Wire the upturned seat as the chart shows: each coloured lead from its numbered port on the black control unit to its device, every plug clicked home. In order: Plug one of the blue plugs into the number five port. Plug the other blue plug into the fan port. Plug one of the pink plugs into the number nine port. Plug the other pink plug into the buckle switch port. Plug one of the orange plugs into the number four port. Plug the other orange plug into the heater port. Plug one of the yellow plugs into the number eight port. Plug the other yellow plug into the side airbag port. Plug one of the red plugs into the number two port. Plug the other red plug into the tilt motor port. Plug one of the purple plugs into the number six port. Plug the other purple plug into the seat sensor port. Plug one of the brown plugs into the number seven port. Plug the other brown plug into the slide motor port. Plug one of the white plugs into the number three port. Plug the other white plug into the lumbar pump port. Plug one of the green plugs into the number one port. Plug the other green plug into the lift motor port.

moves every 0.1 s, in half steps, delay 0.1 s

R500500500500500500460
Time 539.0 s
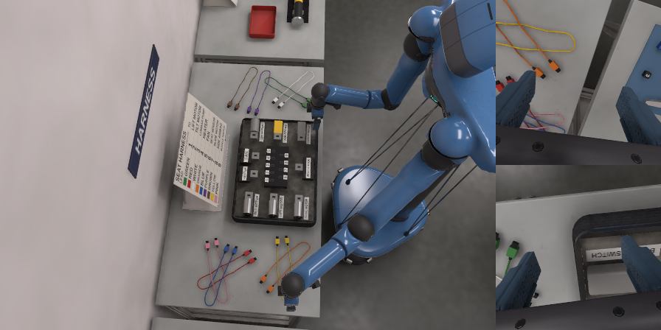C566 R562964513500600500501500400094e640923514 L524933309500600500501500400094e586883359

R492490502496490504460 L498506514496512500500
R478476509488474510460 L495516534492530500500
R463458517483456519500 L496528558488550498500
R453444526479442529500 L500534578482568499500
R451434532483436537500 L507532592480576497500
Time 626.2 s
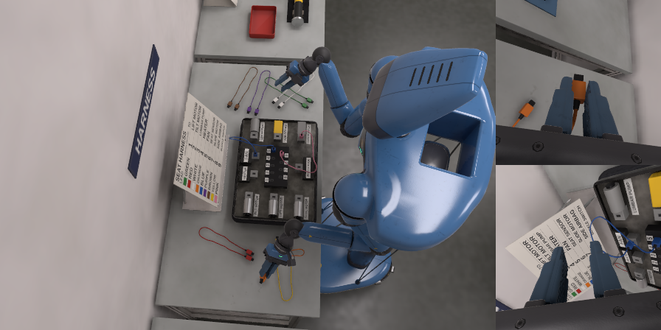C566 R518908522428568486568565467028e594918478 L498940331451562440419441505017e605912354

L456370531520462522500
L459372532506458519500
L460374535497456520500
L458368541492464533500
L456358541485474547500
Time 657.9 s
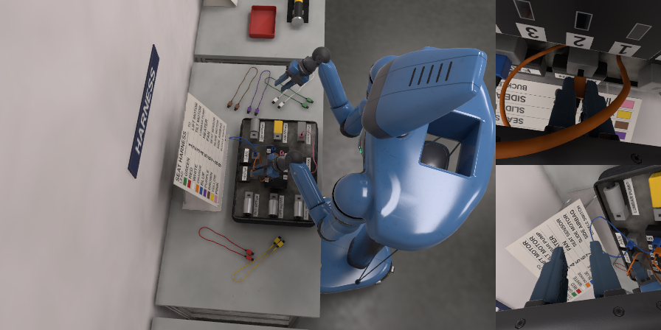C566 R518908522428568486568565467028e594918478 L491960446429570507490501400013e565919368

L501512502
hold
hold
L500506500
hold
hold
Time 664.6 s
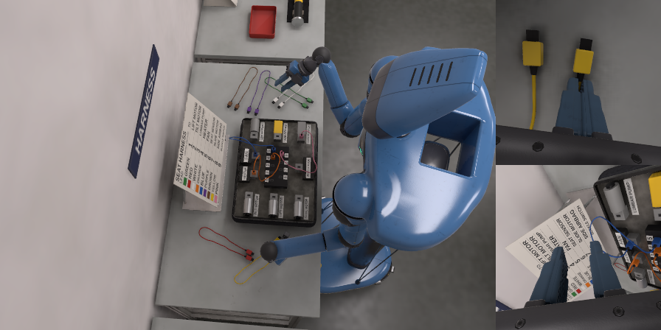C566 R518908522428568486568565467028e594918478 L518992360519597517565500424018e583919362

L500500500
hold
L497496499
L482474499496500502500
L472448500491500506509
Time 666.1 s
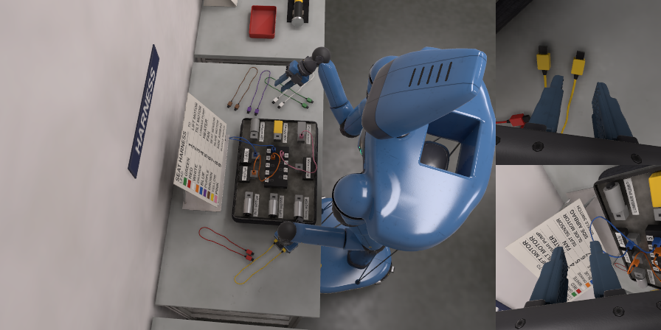C566 R518908522429568486569565467028e594918478 L523975365500600500564500424036e603913356

L505498502
L505500502
hold
hold
hold
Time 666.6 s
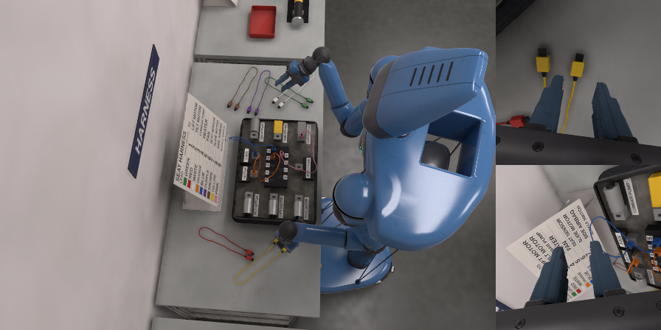C566 R518908522428568486568565467028e594918478 L524975365500600500564500424036e603913356

L480480515505502502518
L459460532510504504500
L441444546517508506500
L429436553525514507500
L421430556531518511500
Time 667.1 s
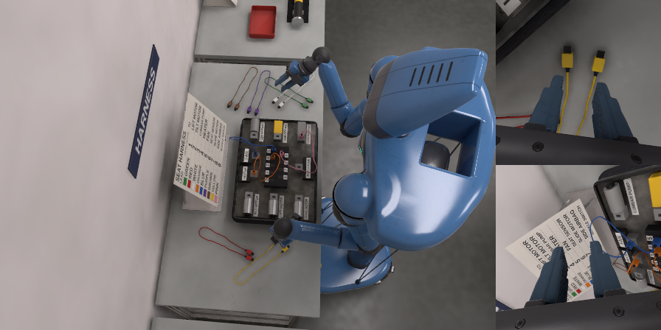C566 R519908522428568486568565467028e594918478 L514966373497599510560510421050e592917357

L420430558531520513500
L422428558531524513500
L424430557529526512500
L424434557524524512500
L426442556520522507500
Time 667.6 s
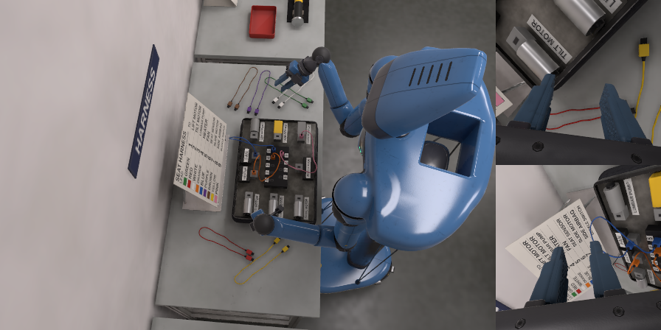C566 R518908522428568486568565467028e594918478 L492946389491592539540539417054e569920360

L443478540512516497500
L468514522502510488500
L487518510498504490500
L497506503
hold
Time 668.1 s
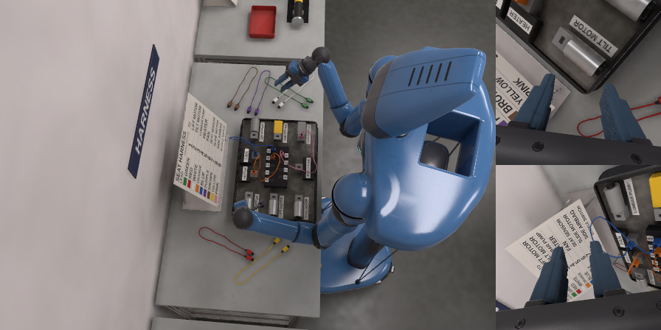C566 R518908522428568486569565467028e594918478 L481944397500589545532543415054e556919362

hold
hold
hold
L497502499
L497502497
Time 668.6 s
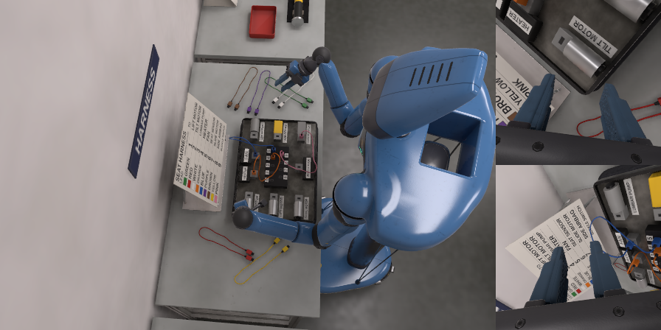C566 R518908522428568486568565467028e594918478 L481944397499589545532543416054e556919361

hold
hold
hold
B493501506
B480502519
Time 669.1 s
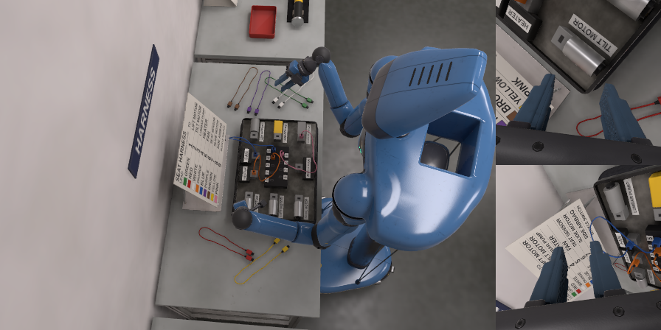C566 R518908522428568486569565467028e594918478 L481944397499589545533543416054e557919361

B465503532
B454504542
B448505547
B450504545
B458503538
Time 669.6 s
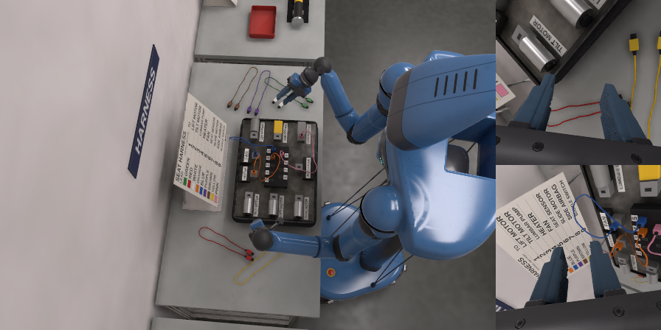C566 R523907499431568476573565477028e606918466 L504944369493589544544543421054e587919344

B471502527
B488501512
hold
hold
hold
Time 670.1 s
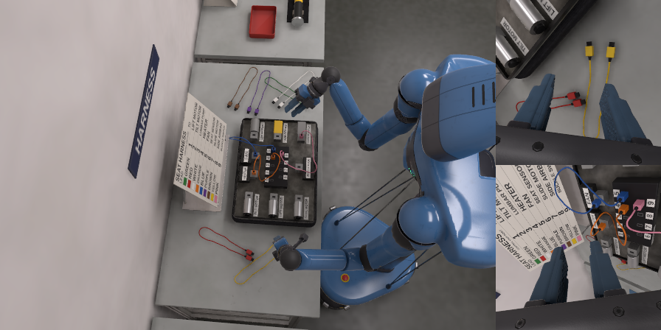C566 R526908490433568471574565482028e609918463 L516944360490589544549543424054e596919341

hold
hold
L508496499
hold
hold
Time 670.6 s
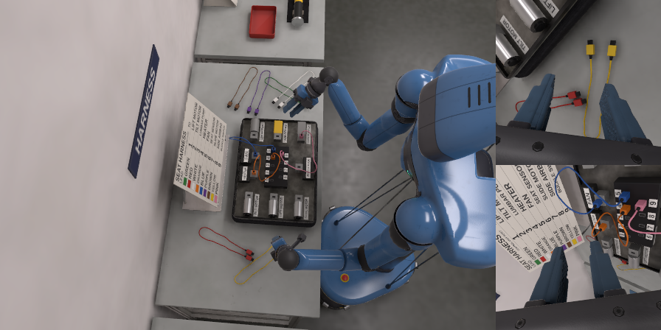C566 R527907489433568471574565482028e610918463 L517944359490589544549543424054e597919340

hold
L496528501505500507482
L500554500510502510500
L506578499510502486500
L504592499508504456500
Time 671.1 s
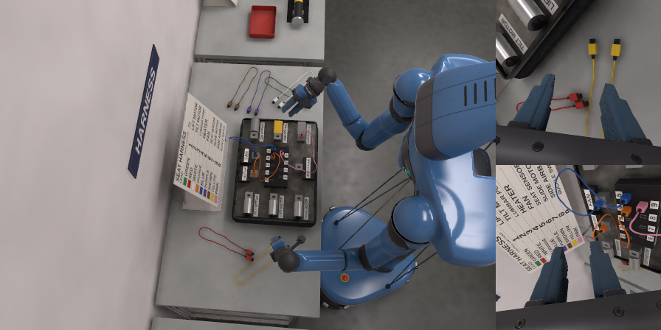C566 R526908490433568471574565482028e609918463 L515952360489587548548547426051e598919340

L498588502504504442500
L496574503500504443500
L498560500497504448500
L502546500496502452500
L506534499494500456500
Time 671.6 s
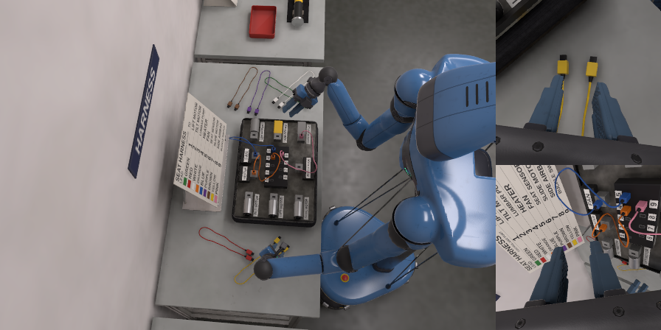C566 R526908490433569471574565482028e609918463 L515973360534580549563520425036e572912338

L506520499493500463500
L504510499495500472500
L500504500498500486500
hold
hold
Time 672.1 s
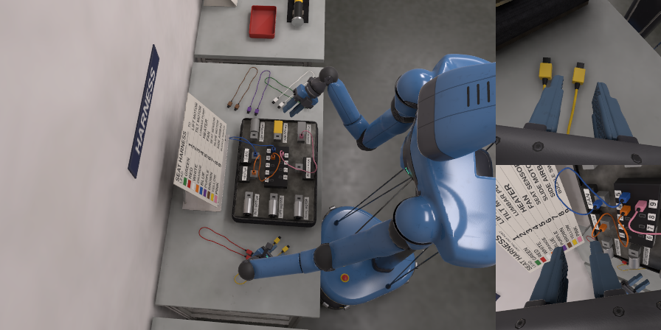C566 R526908490433568471574565482028e610918463 L516978360554570547565500424036e557904338

hold
hold
hold
L504498499
hold
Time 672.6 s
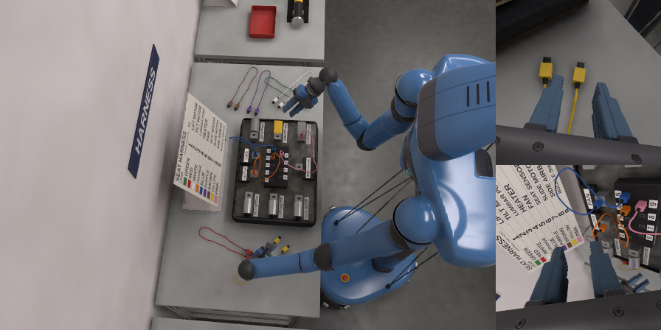C566 R526908490433568471574565482028e610918463 L516977360553571547565501424036e558904338

hold
hold
hold
L512516508498502500496
L524532518
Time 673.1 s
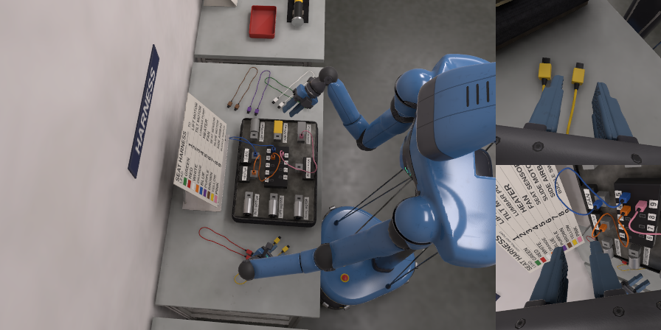C566 R526908490433568471574565482028e609918463 L517979361553571546565500424036e559905338

L528538521498502498500
L526536520
L519532515
L514530510
L507522503
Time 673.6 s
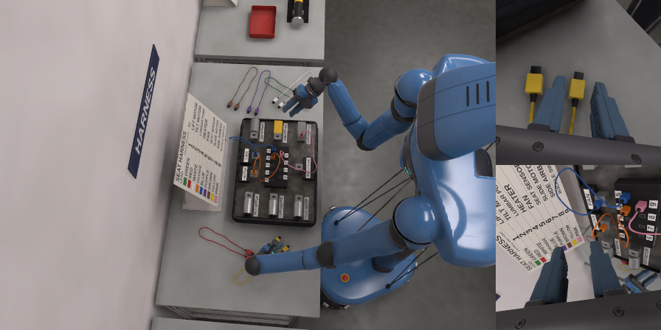C566 R526908490433568471574565482028e610918463 L523988365555571545564499423032e560905341

L502514500500500500468
L500508500
hold
hold
L500500500500500502500
